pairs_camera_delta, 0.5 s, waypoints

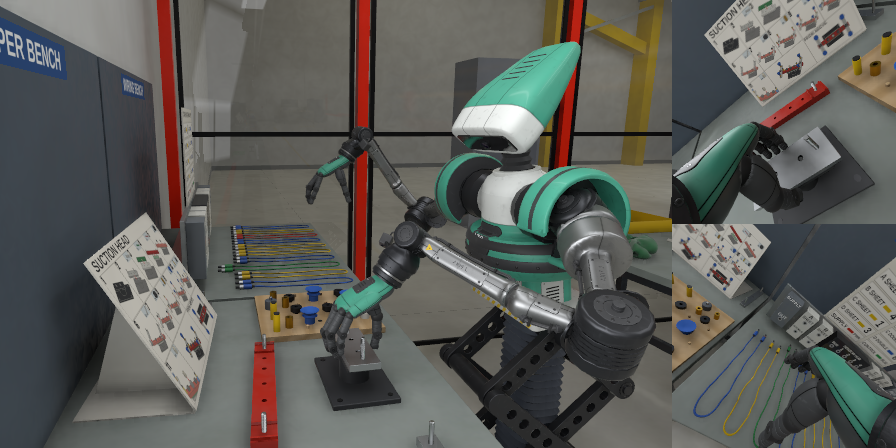R -19 -74 1535, 0 98 21, -98 4 -22, 96, tips 15 -12 123, 21 106 124, 4 106 125, -13 107 122, -28 104 102. L 33 220 919, 1 97 22, 98 -5 20, 60, tips 15 -9 125, 21 -84 126, 4 -84 126, -13 -84 122, -27 -82 110. Base. Camera 463, 1 -98 -20

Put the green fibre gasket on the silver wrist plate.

R: position x=+0 y=+0 z=+0 thumb thumb_x=+0 thumb_y=+0 thumb_z=+0 | L: position x=+0 y=-13 z=-3 grip=+3 thumb thumb_x=+0 thumb_y=+1 thumb_z=+0 index index_x=+0 index_y=-2 index_z=+0 middle middle_x=+0 middle_y=-2 middle_z=+0 ring ring_x=+0 ring_y=-2 ring_z=+0 little little_x=+0 little_y=-6 little_z=+0 | base forward=+0 left=+0 turn_left=+0.0
